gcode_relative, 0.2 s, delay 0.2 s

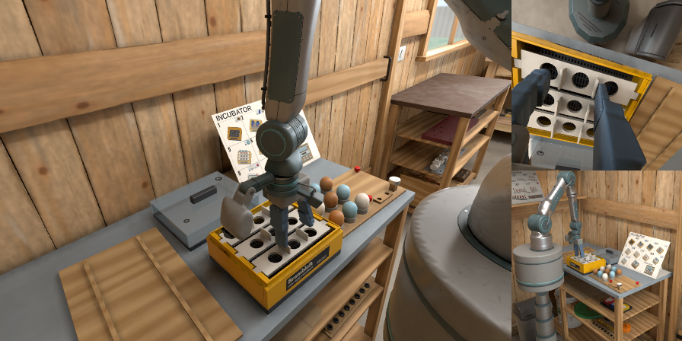R 337 225 962, 0 -1 -100, -33 94 0, 70. Base. Camera -115 449 1420, 82 -30 -49, -37 -93 -5

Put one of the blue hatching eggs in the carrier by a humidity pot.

G91 G1 X28.5 Y-23.0 Z6.9 A0.2 B0.4 C-5.2 S70.3
